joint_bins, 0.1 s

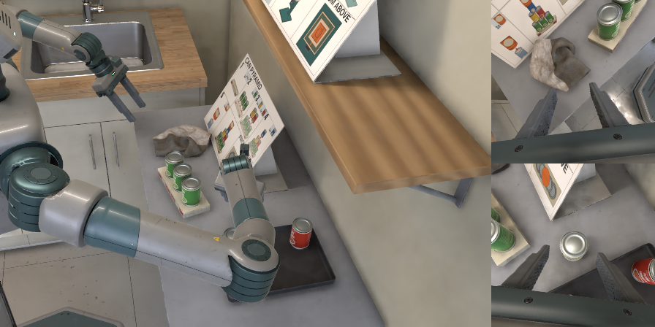R joints 77 46 -92 116 -117 57 33, 611 -127 104, 33 36 -87, 67 -74 -5, 85. L joints 37 85 -50 137 -114 55 4, 474 353 151, 44 -28 -86, -74 -65 -17, 60. Torso joints 776. Base. Camera 7 -1086 1225, 40 64 -65, 87 -49 6

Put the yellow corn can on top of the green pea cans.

125 124 126 124 118 128 136 156 128 128 128 128 128 128 128 119 128 128 128 128
